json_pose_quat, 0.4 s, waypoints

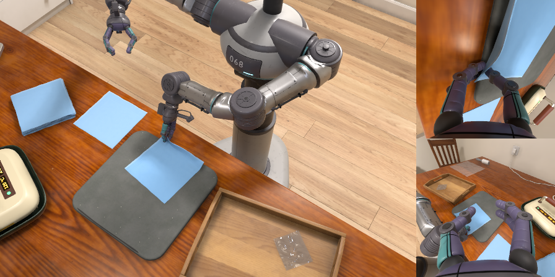R 345 -212 314, 69 64 -34, 71 -69 13, 26, tips 0 -19 96, 8 18 97, -8 18 97. L 346 -106 25, 52 10 -85, 83 16 53, 2, tips 0 4 97, 8 -5 98, -8 -14 97. Camera 820 400 1011, -45 -34 -82, -58 81 -1
{"right": {"position": [0.345, -0.212, 0.314], "rotation": [0.173, -0.738, -0.352, -0.549], "gripper": 0.026, "thumb": [0.000, -0.019, 0.096], "index": [0.008, 0.018, 0.097], "middle": [-0.008, 0.018, 0.097]}, "left": {"position": [0.346, -0.106, 0.025], "rotation": [0.174, 0.613, 0.741, 0.213], "gripper": 0.002, "thumb": [0.000, 0.004, 0.097], "index": [0.008, -0.005, 0.098], "middle": [-0.008, -0.014, 0.097]}}

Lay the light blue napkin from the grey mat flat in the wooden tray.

{"right": {"index": [0.008, 0.019, 0.097], "middle": [-0.008, 0.019, 0.097]}, "left": {"gripper": 0.016, "thumb": [0.000, 0.014, 0.096], "index": [0.008, -0.013, 0.097], "middle": [-0.008, -0.013, 0.097]}}
